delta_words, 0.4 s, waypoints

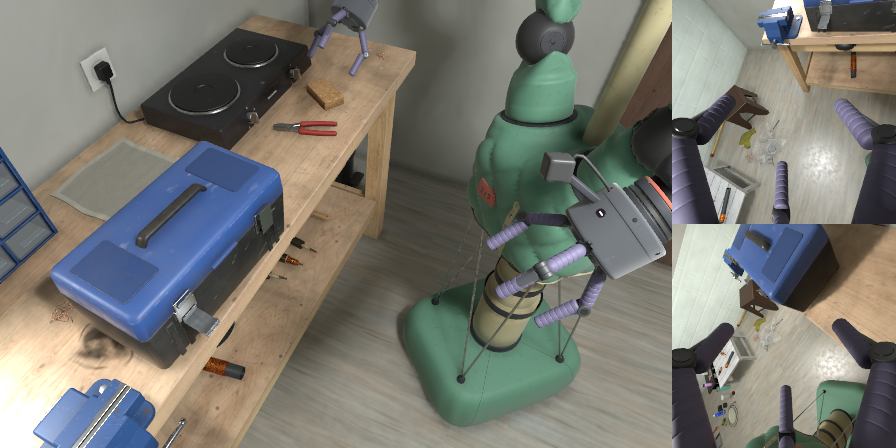R -24 525 894, -47 59 -66, -66 27 71, 102. L 183 449 297, -75 65 -12, -16 0 99, 102. Camera 827, -1 76 66, 100 1 0

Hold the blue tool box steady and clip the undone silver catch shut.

R left 8 near 10 tipaway 3 ccw 2 tipleft 2 close 10 L left 12 down 8 away 2 tipaway 1 cw 1 close 21
